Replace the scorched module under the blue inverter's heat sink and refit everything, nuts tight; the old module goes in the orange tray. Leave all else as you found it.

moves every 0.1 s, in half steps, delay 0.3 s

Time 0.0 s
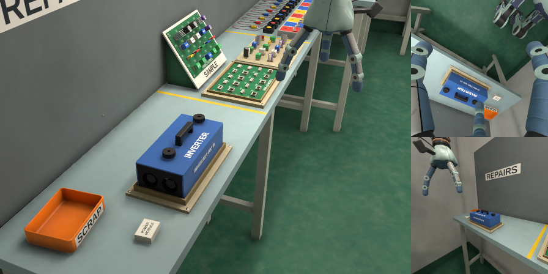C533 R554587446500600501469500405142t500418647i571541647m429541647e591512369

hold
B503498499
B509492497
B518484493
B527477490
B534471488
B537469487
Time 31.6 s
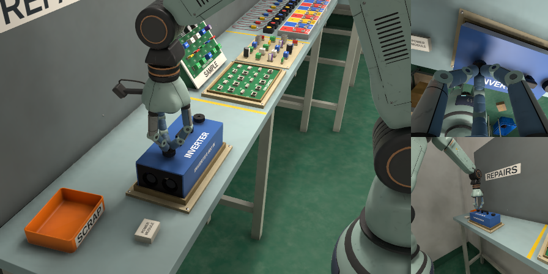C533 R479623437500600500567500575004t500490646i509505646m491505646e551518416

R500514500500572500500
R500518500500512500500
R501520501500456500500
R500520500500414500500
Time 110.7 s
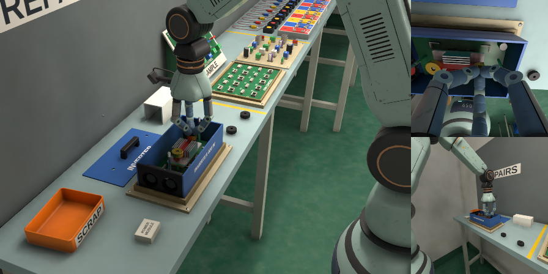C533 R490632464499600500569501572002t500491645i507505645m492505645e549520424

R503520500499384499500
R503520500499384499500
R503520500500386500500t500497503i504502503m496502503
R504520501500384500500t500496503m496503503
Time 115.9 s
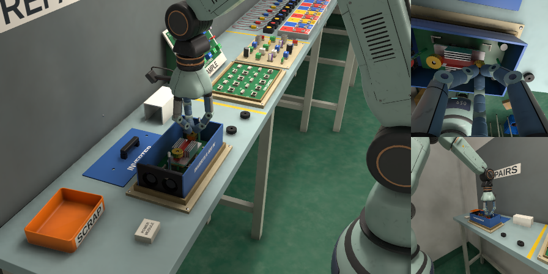C533 R490630464500600499577500563004t500490646i509505647m491505647e550520423

R500512500500584500500
R500516500500532500500
R500518500500470500500
R500520500499422499500i501501500
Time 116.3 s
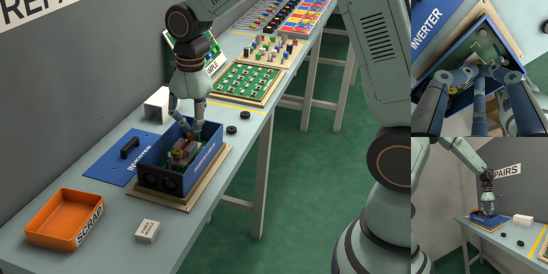C533 R490631464500600500599500484004t500490646i509505647m491505647e550520423

R500520500499396499500t500498501i502501501
R501520499499384499500
R501520499499378499500
R501520499499378499500t500497502i503501502m499501502
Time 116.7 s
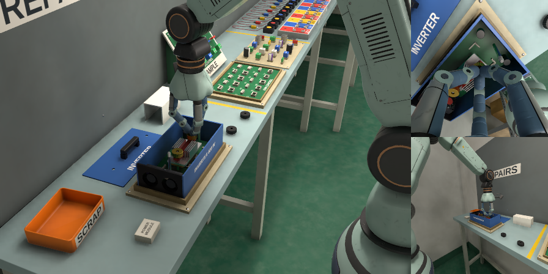C533 R490631464500600500600500495001t500491646i507504646m492504646e549520424

R503520500500378500500t500499501i500500501m501500500
R503520500500380500500t500503498i495497497m506497497
R503520500499378499500t500507496i490494494m510495494
R504518501500380497500t500508496i489494493m511494493
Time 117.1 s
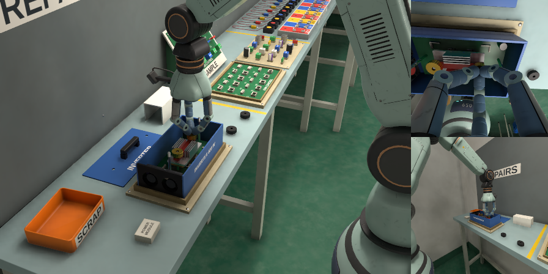C533 R490631464500600500569500573002t500491645i507504645m492504646e549520424

R503518503500380497500t500511495i487492491m513493491
R501516501499380499500t500515492i481489486m519490486
R501516501500380500500t500516491i480488485m521489485
R503516503500380500500m520489485
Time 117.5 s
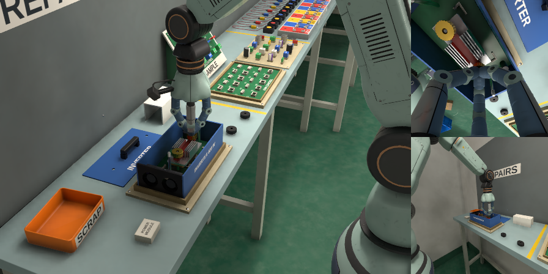C533 R490632464499600500486500599000t500493644i506503644m494503644e549520424

R502516504500378500500t500514492i481489486m519489486
R500516503500378500500
R500516503500378500500t500513493i482489487m518489487
R500516503500380500500
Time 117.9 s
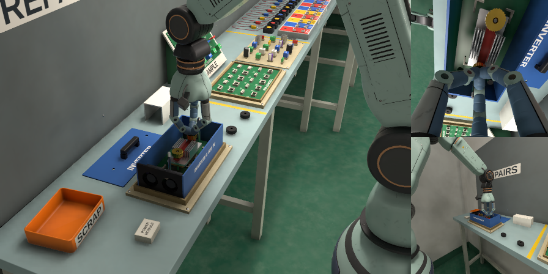C533 R490632463499600500415499553000t500494644i505503644m494503644e549520424

R500516503500378500500
R500516503500378500500m518490487
R500516503501380499500i483489488m518490488
R499516501501378499500t500512493m517490488
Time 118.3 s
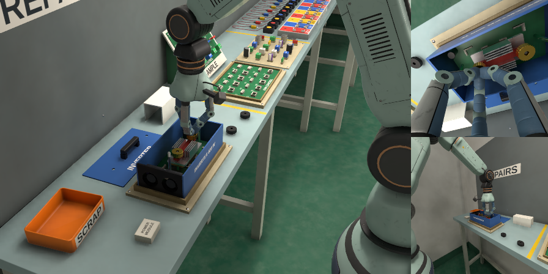C533 R490632464499600500406499467000t500494643i505504644m494503644e549520424

R499516501499380499500t500511494
R500516503499380499500i484490489m516490489
R501516501500380500500
R500516500500392500500t500510494
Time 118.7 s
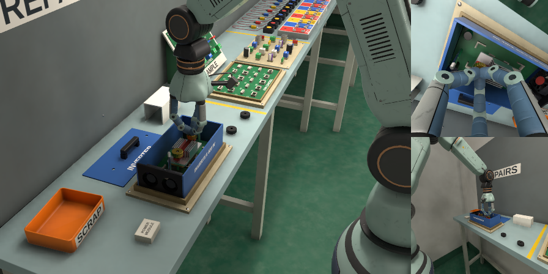C533 R490632464500600500467500406000t500495644i505504644m494504644e549520424

R500516500499412499500i485490490m516491490
R501516501499444499500
R501516501499476499500t500511494i484490489m516491489
Rm517490489
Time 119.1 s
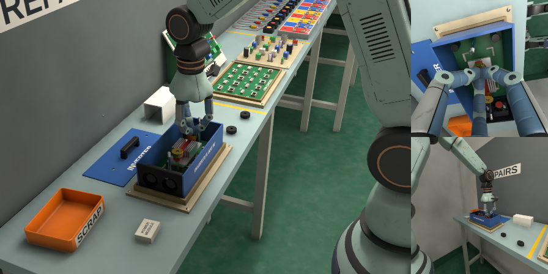C533 R490632464500600500548501412000t500494644i505504644m494503644e549520424

hold
R500516500500498500500i484489489
R500506500t500509495i487491491m514492491
R501492501t500501499i496496497m505497497
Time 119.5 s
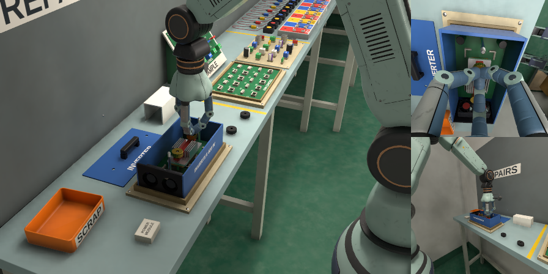C533 R490632464500600500568500427000t500494644i505504644m494503644e549520424

R499488501500520500500t500494502i505502501m496502501
R500490500500550500500t500497502i503502502m497502502
R500498500501578499500t500500501i499499500m501500500
R500500500501602499500t500499501i502501502m498501502
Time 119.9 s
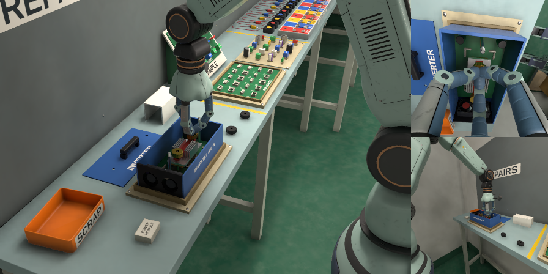C533 R490631464500600500568500427000t500493644i506503644m494503644e550520424

R500500500500616500500t500505498i494497497m506497497
R500500500500618500500t500500501i501501501m499501501
R500500500500618500500
R500500500500618500500
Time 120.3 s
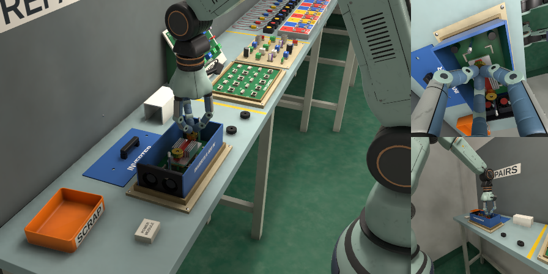C533 R490630464500600500520500402002t500490646i508504646m492504645e550520423

R500500500500620500500t500499500
R500500500500618500500
R500502500500618500500
R500502500501618499500
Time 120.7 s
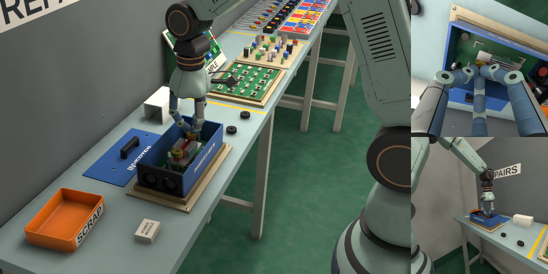C533 R490630464500600500436500423003t500490647i508505646m492505646e550520423

R500500500501618499500
R500500500500618500500
R500500500500618500500
R500500500500618500500
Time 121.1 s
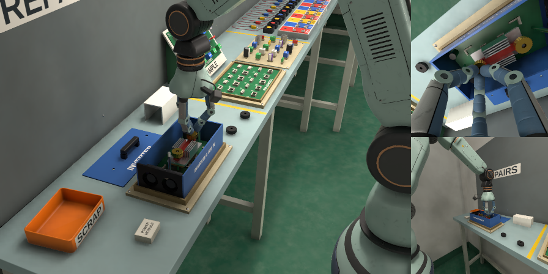C533 R490630464500600500400500501004t500490647i508505646m491505646e550520423

R500500500500618500500
R500500500500620500500
R500500500500618500500
R500500500501618499500
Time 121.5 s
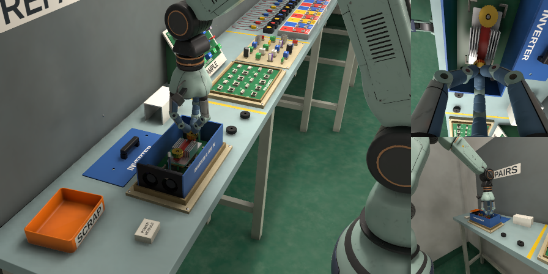C533 R490630464500600500437500578004t500490647i508505646m491505646e550520423

R500500500501618499500
R500500500503620500500
R500500500501618501500
R500500500500616500500
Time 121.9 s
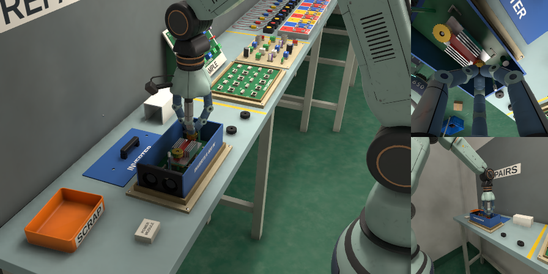C533 R490630464500600500521500598004t500490647i508505646m491505646e550520423

R500500500500618500500
R500502500501618499500
R500506500501604499500
R500512500500584500500
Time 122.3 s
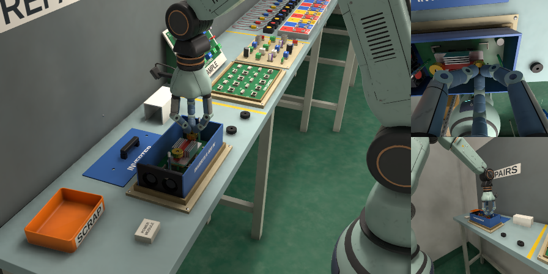C533 R490630464500600500589500545004t500490647i508505646m491505646e550520423

R500516500500532500500
R500518500500470500500
R500520500500424500500
R501520499499396499500
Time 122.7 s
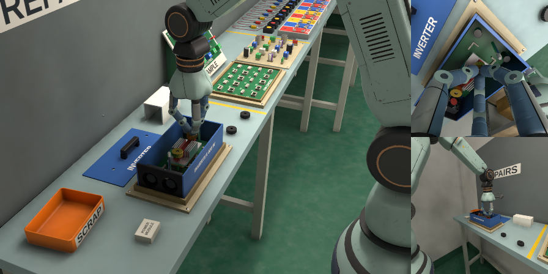C533 R490631464500600500595500470004t500490646i508505646m491505646e550520424

R501518499499384499500t500500501i500499500m501500500
R503518500499380499500t500504498i494496497m506497497
R503518500499378499500t500508496i489493493m512493493
R503518500499378499500t500509495i488492492m513493492
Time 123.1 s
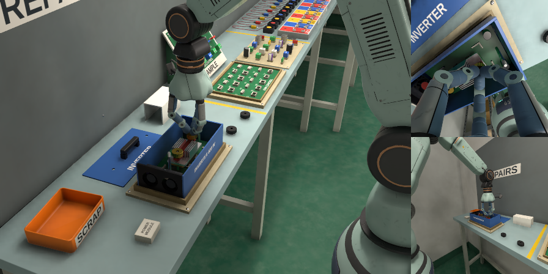C533 R490631464499600500599501515002t500491645i507505645m492504645e549520424

R503516500500378500500i488492492m513493492
R503516500500380500500t500496502i503501502m496503502
R503516500500380497500t500500501i499498499m502500499
R503516500500378497500t500506497i491494494m510495494
